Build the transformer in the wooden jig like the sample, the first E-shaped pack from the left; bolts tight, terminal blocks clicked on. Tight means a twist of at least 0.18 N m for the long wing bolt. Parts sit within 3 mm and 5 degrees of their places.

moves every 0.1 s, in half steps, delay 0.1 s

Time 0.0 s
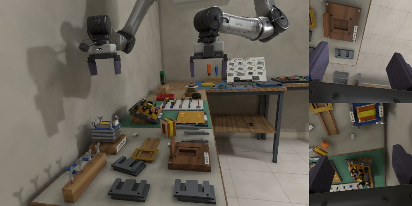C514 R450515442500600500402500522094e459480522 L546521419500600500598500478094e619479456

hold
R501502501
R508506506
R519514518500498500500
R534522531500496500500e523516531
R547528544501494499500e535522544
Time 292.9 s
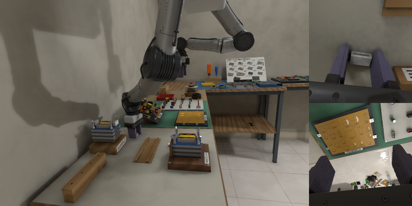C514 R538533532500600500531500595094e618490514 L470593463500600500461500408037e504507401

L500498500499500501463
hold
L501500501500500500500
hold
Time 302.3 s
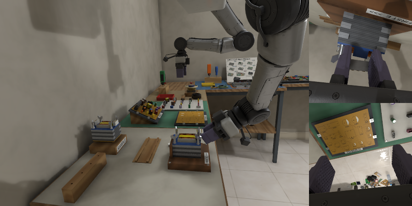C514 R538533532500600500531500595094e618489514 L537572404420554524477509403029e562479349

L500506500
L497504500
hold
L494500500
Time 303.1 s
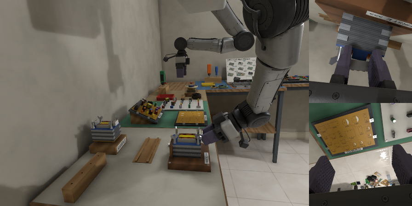C514 R538533532500600500531500595094e618489514 L537573404419553524477510403029e561480350

L499502501496500484500
L500500503498500486500
L500500503499502490500
L500500506499502493500
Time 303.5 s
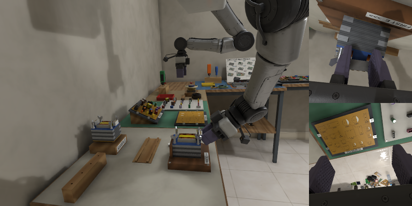C514 R538533532500600500531500595094e618489514 L537573404425562523479510403029e561478347

L501500504496500493500
L500500503489500491500
L501502501483500491500
L500504500483500494500
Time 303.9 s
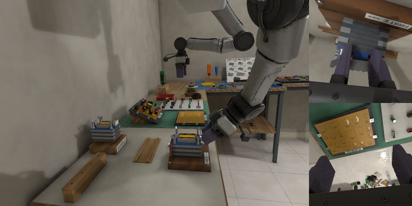C514 R538533532500600500531500595094e618489514 L537573404429568520479506402029e561477347

L500504500489500497500
L500502500494500497500
L500502500
hold
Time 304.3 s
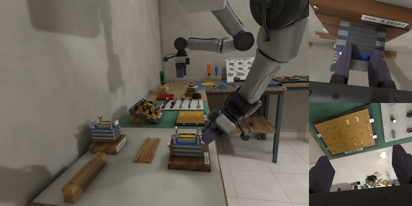C514 R538533532500600500531500595094e618489514 L537574404431571515479500402029e563476347

hold
L500502500
L499506501
L499508501
L499508501
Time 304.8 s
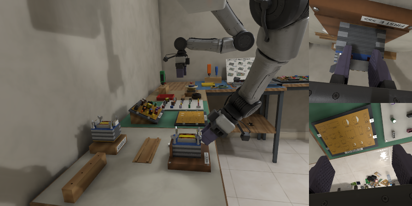C514 R538533532500600500531500595094e618489514 L537574404431571514479500402029e563477348

L499510501500500500500
L497510503
hold
hold
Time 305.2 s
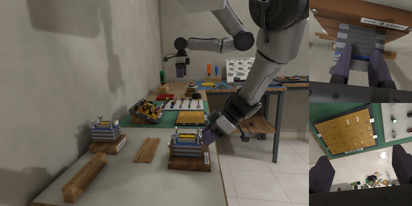C514 R538533532500600500531500595094e618489514 L537575404430570515479500402029e563477348

L499506501
L499504501
L499500501
L499496501
hold
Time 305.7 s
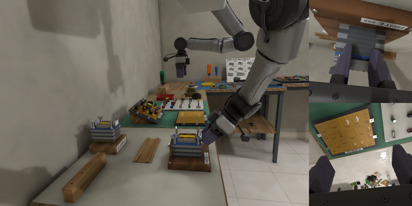C514 R538533532500600500531500595094e618489514 L537575404431571515479500402029e563477348

hold
L499498501
L499500501499500501510
L500500500499500501505
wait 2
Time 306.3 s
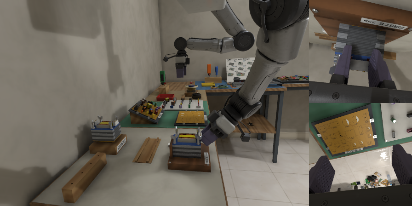C514 R538533532500600500531500595094e618489514 L537575404431571515479500402031e563477348

L501500501500500500500
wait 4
L513486499
L524472497500504500522
L523460501500516497500
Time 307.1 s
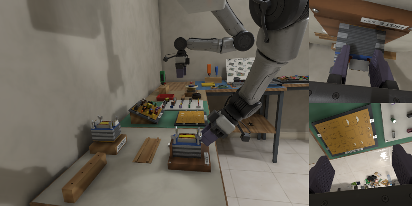C514 R538533532500600500531500595094e618489514 L538574404431571514479500402034e564477348

L508456506497532494500
L492458518495554491500
L488466525495572488500
L485476528492582488500
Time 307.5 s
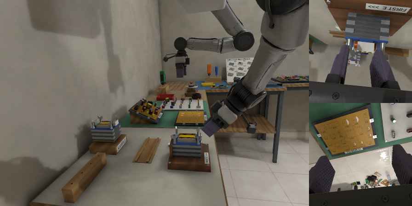C514 R538533532500600500531500595094e618489514 L540566405436573524464499407037e560470339

L485484528490584490500e405488460
L486490526489582491500e395498469
L485494525488580492500e382506482
L486496524489578494500e374512494
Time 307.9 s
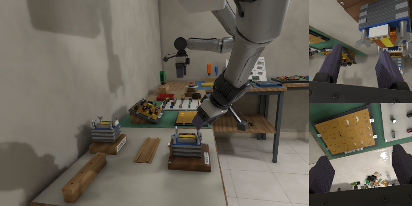C514 R538533532500600500531500595094e618489514 L538562411467580550416499446056e541467331

L487498521489574497500e370514507
L488502517487572498500e378516518
L488502514486572499500e394514524
L487504515486574502500e411514528
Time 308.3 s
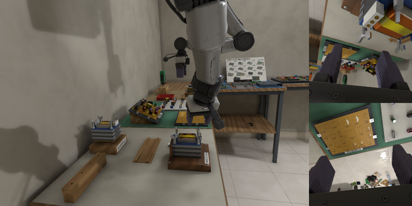C514 R538533532500600500531500595094e618489514 L535561415498585552400499497056e516470331

L487504515487578504500e412518538
L485502516486582505500e403520549
L482502516487584507500
L481502515487584509500
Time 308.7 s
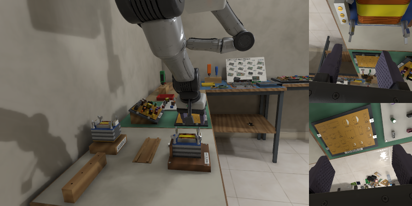C514 R538533532500600500531500595094e618489514 L532561418521590539413499549056e497473338

L480504516488582511500
L480504516491582511500
L477504516494582514500
L475502515497582514500
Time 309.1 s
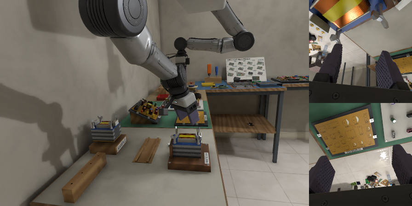C514 R538533532500600500531500595094e618489514 L528562421530594516454499589056e480477352

L477502516497582514500
L475504517499582514500
L474504519502582514500
L474506519504582516500e472508558
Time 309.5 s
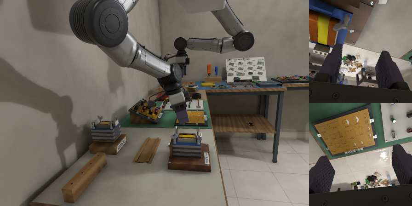C514 R538533532500600500531500595094e618489514 L523562425524597498511499599056e468480367

L474510519505582514500e493512539
L478518520508582512500e497514532
L475530520510580510500e502514528
L474542522512580510500e511518520
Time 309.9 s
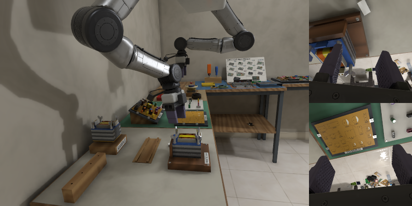C514 R538533532500600500531500595094e618489514 L518565428511599491565500576056e465482377

L477556522512582508500e519520512
L481558521513576505500e512518519
L482550519511564503500e509514516
L485534514508544503500e510510507
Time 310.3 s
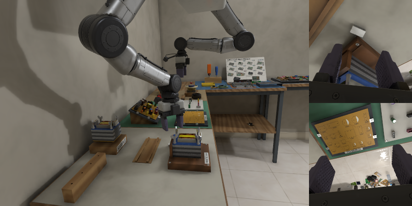C514 R538533532500600500531500595094e618489514 L513575433502600496595499530056e467485382

L494518505504522502500e509506497
hold
hold
L499498499
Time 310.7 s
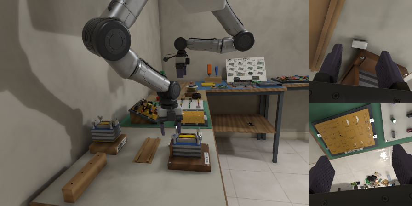C514 R538533532500600500531500595094e618490514 L511580435500600500600500509056e468487383

hold
hold
hold
hold
L500518500500498500481
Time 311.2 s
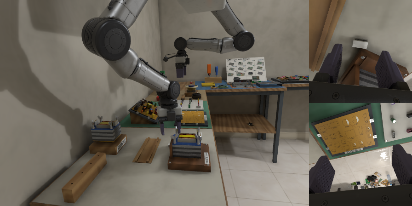C514 R538533532500600500531500595094e618490514 L511580434500600500600500510056e468487382

L500536500
L503542500
L503536500
L500530500
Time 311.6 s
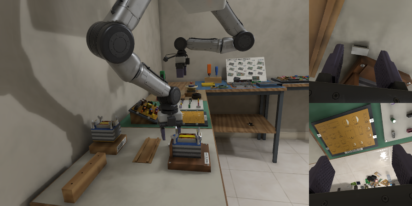C514 R538533532500600500531500595094e618490514 L511586434500600500599500511047e470489384

L499528499
L500526500
L501524501
L500514500
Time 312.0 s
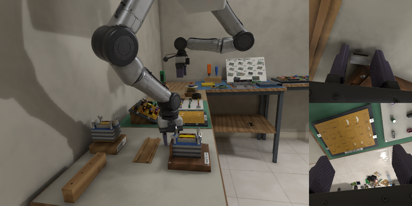C514 R538533532500600500531500595094e618490514 L511591434500600500599500511037e473491386

hold
L499500499
L500500500500500500463
hold
hold
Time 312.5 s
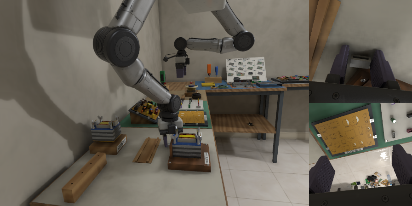C514 R538533532500600500531500595094e618490514 L511593434500600500599500511037e474492387

hold
hold
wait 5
L500502503
hold
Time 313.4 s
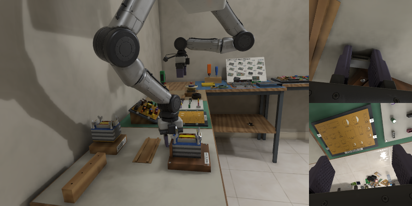C514 R538533532500600500531500595094e618490514 L511593434500600500599500511029e474492387

hold
hold
L500480500
L500456500500498500500
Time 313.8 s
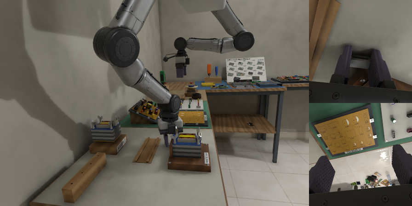C514 R538533532500600500531500595094e618490514 L511593435500600500599500511029e474492387

L499434501500484500500
L497428503500466500500
L498446504499444499500
L497472508500428500500
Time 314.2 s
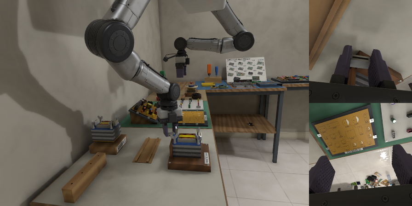C514 R538533532500600500531500595094e618490514 L511580435500600500596500526029e471488382

L498490510500418500500
L498498510500416500500
L497500508500416500500
L496502507499418501500
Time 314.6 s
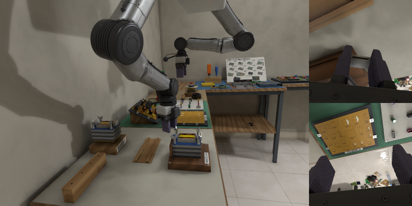C514 R538533532500600500531500595094e618490514 L510578437501600500566500575029e477490375

L496508507499418501500
L497516508500418500500
L497534511500418500500
L497550508500420500500
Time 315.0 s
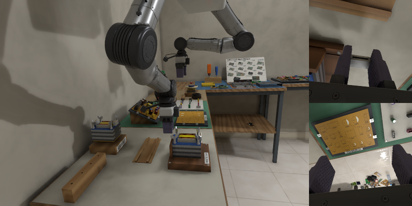C514 R538533532500600500531500595094e618490514 L509580439501600500514500599029e486493371

L498554507500436500500
L498548504501454501500
L497538503500474503500
L499528501500488500500
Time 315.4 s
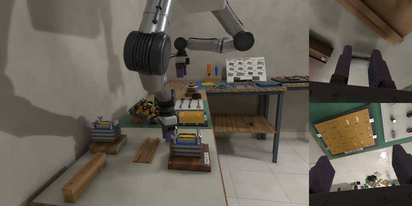C514 R538533532500600500531500595094e618490514 L509590440500600500472500596029e496498373

L500514500500496500500
hold
L500500500
hold
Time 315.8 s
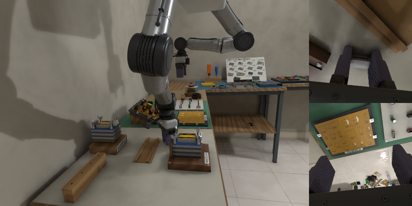C514 R538533532500600500531500595094e618490514 L509593440500600500469500595029e498499374

hold
hold
L500500500500500500511
hold
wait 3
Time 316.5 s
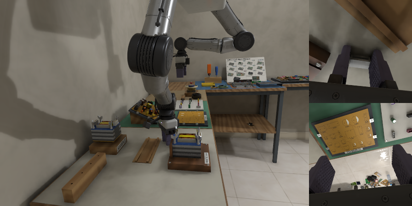C514 R538533532500600500531500595094e618490514 L509593440500600500469500595037e498499375

hold
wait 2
L500482500498500504504
L503466500497500511500
L507466502492502527500
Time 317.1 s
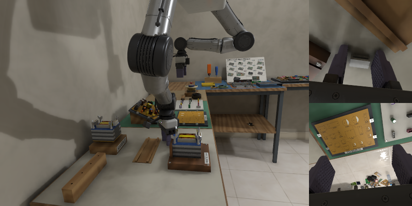C514 R538533532500600500531500595094e618490514 L509592440499600499469500595040e498499374

L510478502487500542500
L514486506484500553500
L513490505482500557500
L513490505482500557500
